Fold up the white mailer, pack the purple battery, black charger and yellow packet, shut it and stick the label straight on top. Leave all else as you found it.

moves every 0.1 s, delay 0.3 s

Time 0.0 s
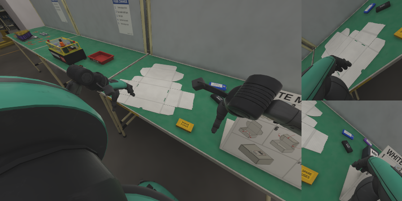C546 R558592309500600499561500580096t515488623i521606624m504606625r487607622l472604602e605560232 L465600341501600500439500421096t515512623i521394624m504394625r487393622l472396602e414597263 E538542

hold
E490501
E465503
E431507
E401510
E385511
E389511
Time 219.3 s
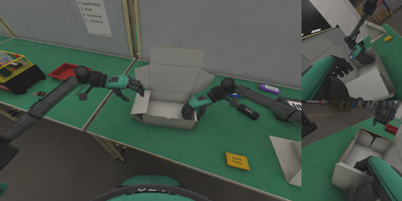C551 R552630322486594468401489512026t515526625i521567625m504567625r487567621l472570609e615565266 L484605336554584500416554500065t515491624i521411625m504412625r488413621l472411609e401580265 E500546

L527501497498504507500t500508500e507495513
L525491497496506512500t500516500e505487521
L521493496494508514500t500506500i500501500m500501500l500499500
L515499496492508514500t500496500m500501500r500506500l500505500
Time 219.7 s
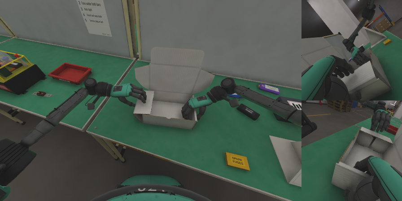C551 R552630322486594468401489512026t515526625i521567625m504567625r487567621l472570609e615565266 L490615335562578497422562503046t515479624i521419625m504417625r488414621l472412609e408587265 E500546

L507504497491508513500t501480499i500509500m500504500r500507500l500507500
L502509498491508513500t502469496i500513499m500507499
L501511498491507514500t504459489i500519497m500510498
L502511498491505515500t502478494i500509498m500506499
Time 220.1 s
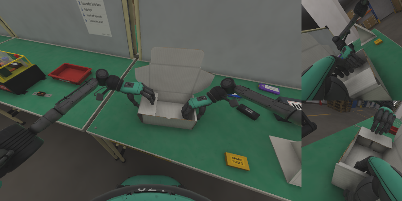C551 R552630322486594468401489512026t515526625i521567625m504567625r487567621l472570609e615565266 L498613332546588485412547508062t514494624i521417625m504416625r488415621l472412610e412582274 E500546

L504511498492504516500t499515503i500496501m500503501r500504500l500504500
R503511497 L508512497493502517500t498525505i500492502m500500502r500503500l500503500
L509513497494501518500t498527504i500491502
L507512498495501518500t499513501i500497500
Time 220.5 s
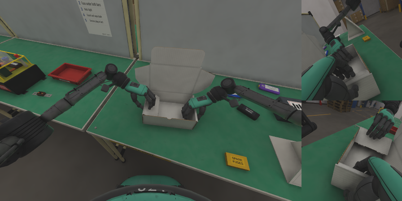C551 R552630322486594468401489512026t515526625i521567625m504567625r487567621l472570609e615565265 L497617330525592469405530512020t517463620i521431624m504425624r488421621l472419609e418578281 E500546

L507512499495501518500t500498500i500502500l500499500
L506512499496500516500t500492500i500507500l500504500
L505512500499499515500i500506500
L502510500501500512500t500493500i500507500e507493506
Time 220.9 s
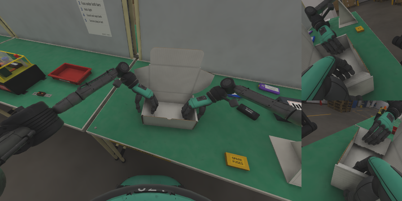C551 R552630322486593467401489512026t515526625i521567625m504567625r487567621l472570609e615566266 L498622328501592460401506513051t514489625i521422626m504424626r488423621l472422609e425574287 E500546

L500506501501500508500t500494500i500507500l500504500
L498502502t500494500i500506500l500504500
L497501502500500500500t500494499i500501499l500505500
L496500502500500496500t500493499l500505500
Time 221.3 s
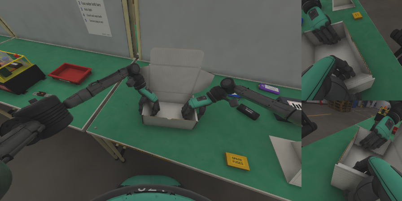C551 R552630322486593467401490512026t515526625i521567625m504567625r487567621l472570609e615566266 L499627327481589458402485513040t515481625i521429626m504425626r488423621l472425609e431572291 E500546

L496500502499500492500l500505500
L496499502498500487500t500496500l501500500
L495498502498500484500t500497500i500499500
L495497503498500482500t500497500
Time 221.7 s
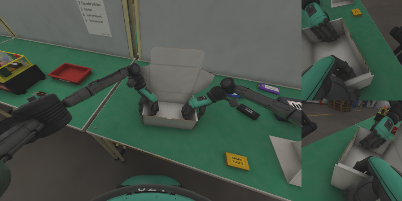C551 R552630322486593467401489512026t515526625i521567625m504567625r487567621l472570609e615565266 L498627327480589459402484513031t515474624i521432625m504425626r488423621l472430610e430571291 E500546

L495498503497500481500t500497500
L496499502497500482500t500497500i500499500
L497499501497500483500
L498499501498500487500t500497500
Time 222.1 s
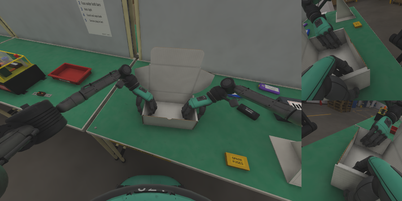C551 R552630322486593467401489512026t515526625i521567625m504567625r487567621l472570609e615565266 L497626327500590456401507513027t515469624i521430625m504425626r488423621l473430610e426575287 E500546

L499500502498500491500t500497500
L499500502
Lt500499500
L501500501500500500500t501486494i500509498m500505498r500502500
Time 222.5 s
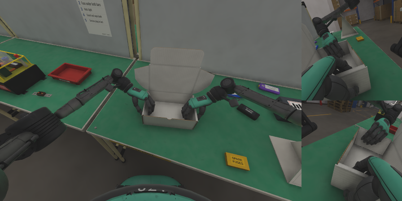C551 R552630322486593467401489512026t515526625i521567625m504567625r487567621l472570609e615565266 L496625327522586453406531513025t515466624i521429625m504425626r488423621l473430610e425579284 E500546

Lt503471486i499518495m500510497r500504499l500501499
Lt505463479i499523493m500512496r500506499l500502499
Lt505466481i499517495r500505499l500504499
Lt504467481m500505498r500504500
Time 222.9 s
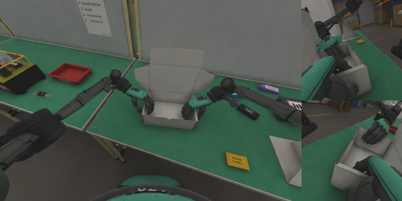C551 R552630322486593467401490512026t515526625i521567625m504567625r487567621l472570609e615566266 L496625327525584453407535512022t515464624i521429625m504426625r488424621l473429610e425579284 E500546

L502500503499498500500t503475488i500509497m500502500l500503500
L503502502499498505500t501492497i500503499m500499501r500499500l500499500
L504504501500497511500t500501500i500500499m500497501r500497500l500498500
L506506500501497514500t500502500i500499500m500496501r500496500l500496500
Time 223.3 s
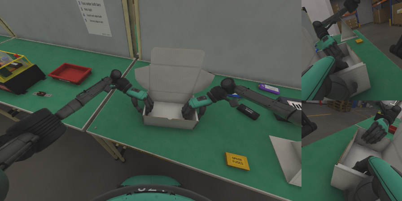C551 R552630322486593467401489512026t515526625i521567625m504567625r487567621l472570609e615566266 L495625327523585453407534514005t516458622i520438624m504437621r488430620l473431608e425579284 E500546

L506508499501497516500t500502500i500498500m500496500r500496500l500496500e498493505
L506509498501498516500t499502500i500498500m500496500r500496500l500496500
L505509497501498516500m500499500r500499500l500499500
L505506498501499518500t499500499i500499500m500501500r500501500l500501500
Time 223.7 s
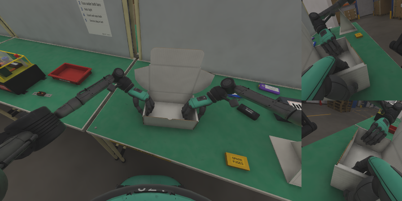C551 R552630322486593467401489512026t515526625i521567625m504567625r487567621l472570609e615566266 L496626327513588455403521513009t517460623i520437623m504435622r488428621l473429608e425578285 E500546

L505502499501499518500t499505501i501494502m500498503r500501501l500504501
L504499500500500514500m500500503r500504501l500505501
L503498501500500508500t501489497i500503500m500499501r500507501
Lt503473489i500515496m500505498
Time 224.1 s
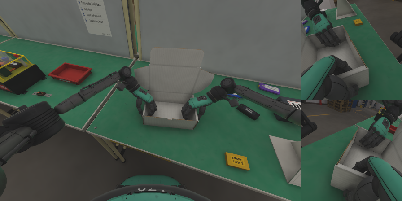C551 R552630322486593467401489512026t515526625i521567625m504567625r487567621l472570609e615565266 L497628326493590458401497511016t516464623i520434623m504433622r488426621l472427608e425574287 E500546

L499500502t504467485i499518495m500507497
L499499502499500493500t504469484i500514495r500506498
L501498502498500486500t504471483i500511495m500505498r500506498
L501498502498500482500t503472484i500512495m500503499
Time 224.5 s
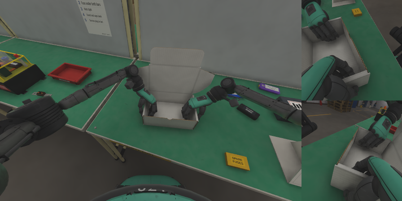C551 R552630322486593467401490512026t515526625i521567625m504567625r487567621l472570609e615565266 L497627325480589458402483511015t515463623i521435624m504432624r488431622l472432609e427572289 E500546

L499497503498499481500t503469483i499515495m500505499l500503500
Rt501502499 L498497504497498480500t503468482r500502500l500504500
L497497504496498479500i499517494m500505499r500502500l501504500
L498496504495498480500t503467481i500519493m501506499l501504500
